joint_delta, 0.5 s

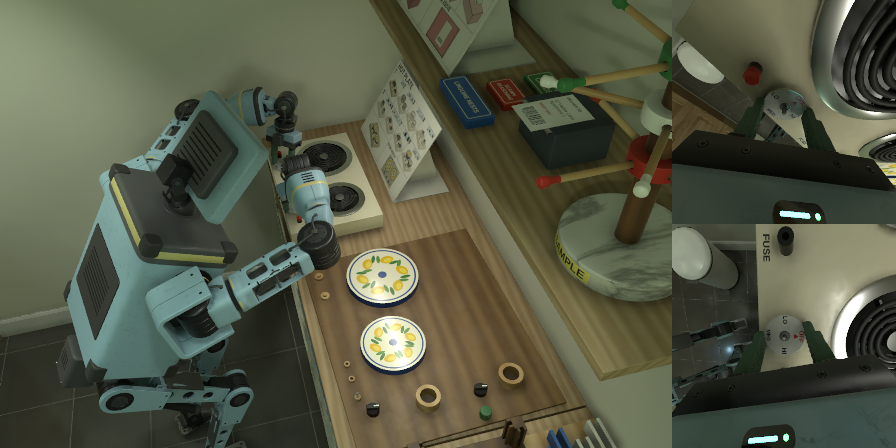R joints 134 5 -91 86 -78 73 -10, 495 109 78, 1 31 -95, 100 0 1, 53. L joints 131 49 -90 80 -70 103 66, 544 317 78, -26 -17 -95, 53 -85 0, 53. Torso joints 281. Base. Camera 4 -1264 1420, 29 65 -70, 88 -46 -6

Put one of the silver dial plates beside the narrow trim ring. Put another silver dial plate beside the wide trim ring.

R498504499505497497501490 L499500500502499497502490 B500500500
